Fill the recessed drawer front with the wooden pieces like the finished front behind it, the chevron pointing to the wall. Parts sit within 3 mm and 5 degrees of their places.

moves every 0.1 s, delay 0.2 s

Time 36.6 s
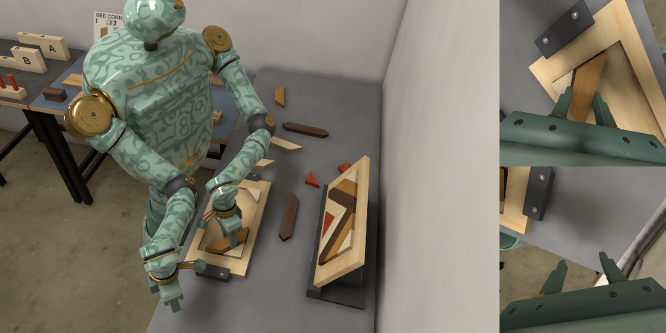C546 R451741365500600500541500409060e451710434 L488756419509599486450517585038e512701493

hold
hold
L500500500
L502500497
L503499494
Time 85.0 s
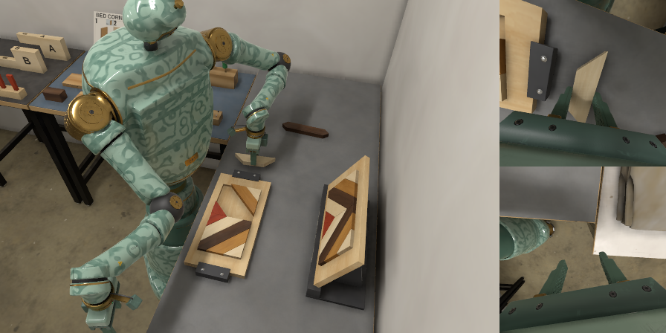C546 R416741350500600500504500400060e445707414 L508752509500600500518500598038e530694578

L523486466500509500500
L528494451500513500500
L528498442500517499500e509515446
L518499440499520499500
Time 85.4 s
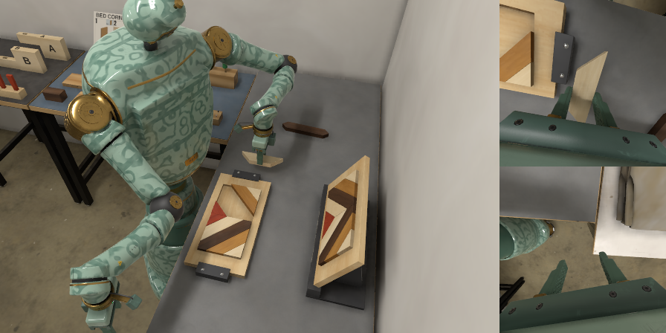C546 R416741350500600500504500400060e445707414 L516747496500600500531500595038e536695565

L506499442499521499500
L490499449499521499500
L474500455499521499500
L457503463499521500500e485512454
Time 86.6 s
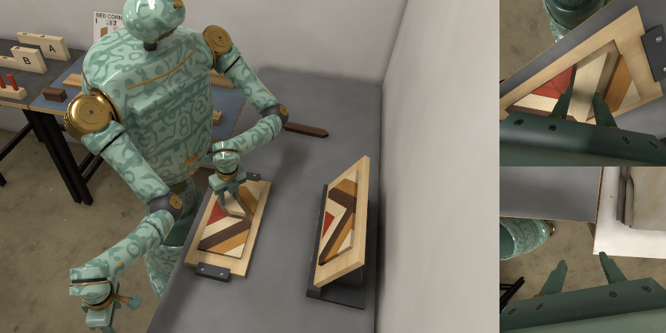C546 R416741350500600500504500400060e445707414 L484750455501600500586499551038e523707514

L500500501
L500500501
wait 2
L500505501498500505500
L501510501495500510500
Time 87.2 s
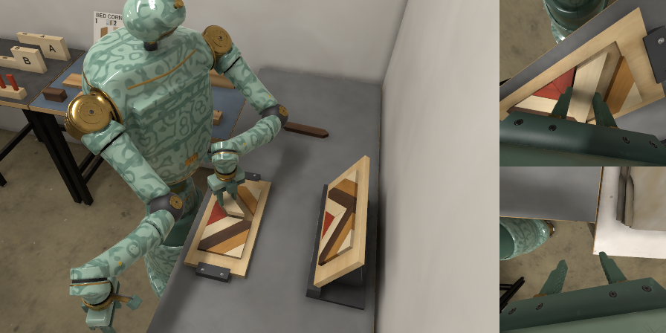C546 R416741350500600500504500400060e445707414 L484750455501600500586500551038e523707514

L502511501494500510500
L502511501494500508500
L501508501
L500504500499500502510
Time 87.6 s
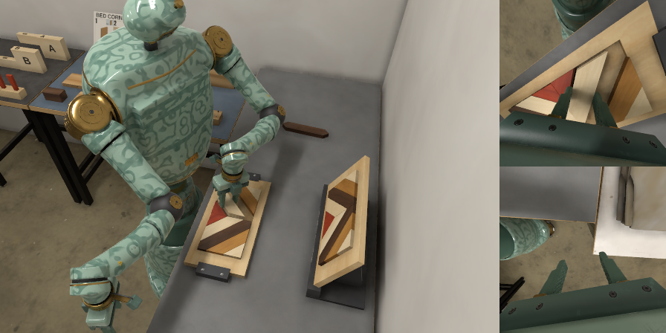C546 R416741350500600500504500400060e445707414 L485755455487599493585515551038e521714524

L499501500500500501505
hold
hold
hold
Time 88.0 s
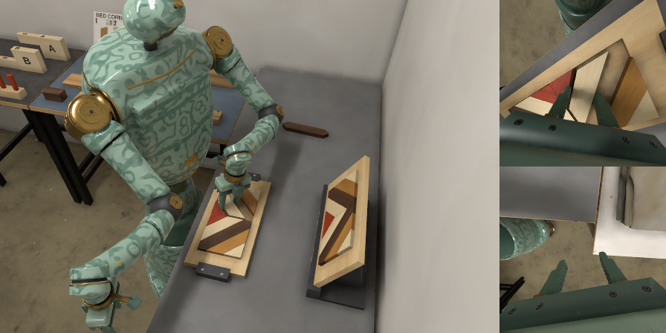C546 R416741350500600500504500400060e445707414 L485756455485598492585517551043e521715525

L497499498
L494499496
L495500497
L497500499
hold
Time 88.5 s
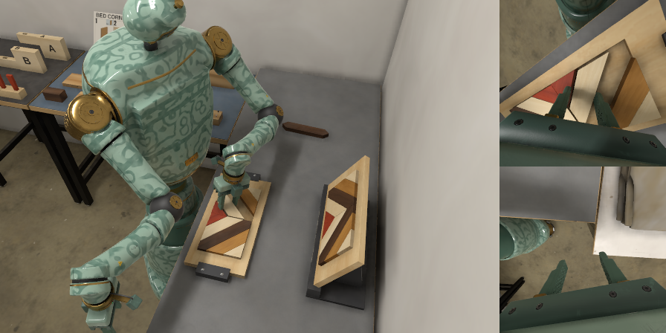C546 R416741350500600500504500400060e445707414 L483756454485599492585517551044e520715524

hold
hold
L500499501
L501498501
L501494501
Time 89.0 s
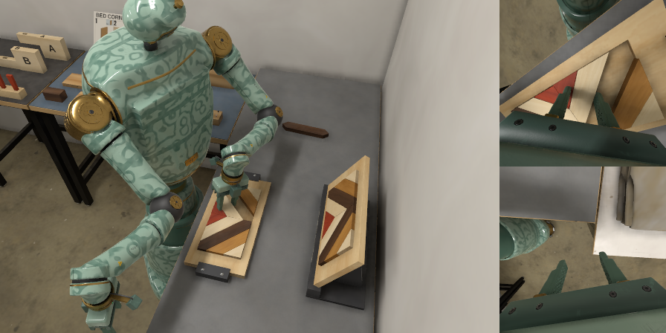C546 R416741350500600500504500400060e445707414 L483756454485599492585517551043e520715524

L501490502500500500504
L504486507500499499500
L510484514500498499505e512494510
L518489526501495499500e514494525
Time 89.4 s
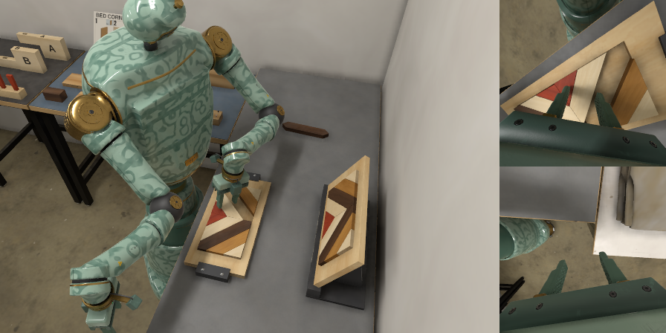C546 R416741350500600500504500400060e445707414 L484751456486599491584517551052e522713524

L525495537501493499504e516493539
L533499549501491498500e516490555
L539500558502489498504e514486568
L542500563503488498500
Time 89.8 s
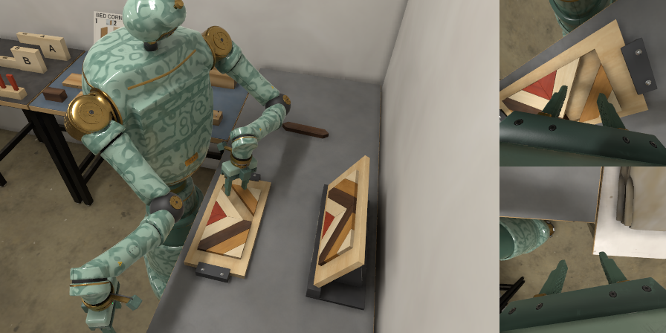C546 R416741350500600500504500400060e445707414 L497749474489599491578514561060e529710540

L542501564503487498500
L543501564503487498500
L543501565503488498500
L542501564503488498500
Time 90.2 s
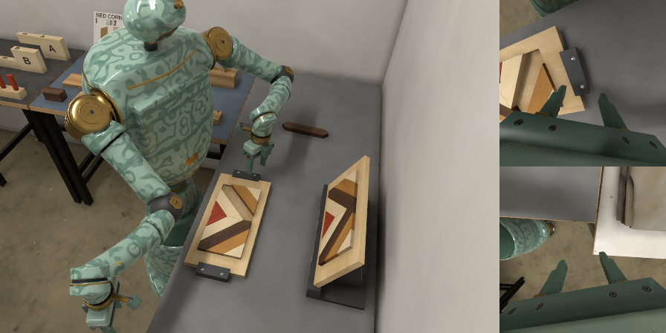C546 R416741350500600500504500400060e445707414 L515749502493600493565510575060e531697573

L542500563502488498500
L543500563503488498500
L543501564503488498500
L542503563503488498500
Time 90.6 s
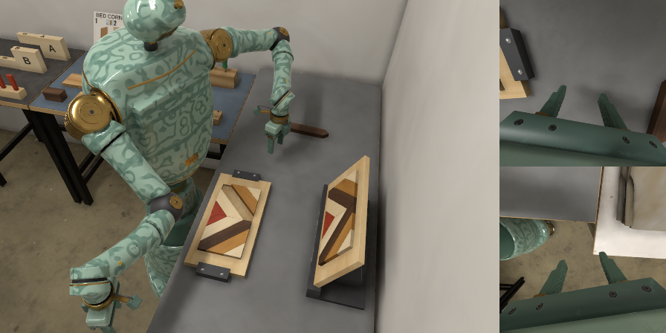C546 R416741350500600500504500400060e445707414 L534749530497600496551505586060e527670597

L540504560503488498500
L534505552502490499500
L527505541502492499500
L518505528502494499500
